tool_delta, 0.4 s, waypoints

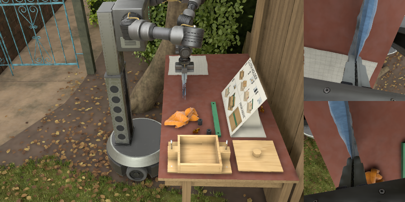R 146 1018 1576, 0 100 0, 100 0 -7, 2. L 164 1018 1818, 0 100 0, -100 0 7, 2. Base. Camera 1968, -3 59 80, 100 5 0

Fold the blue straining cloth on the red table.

R500513528501501500498 L500487527500500500498 B500500500
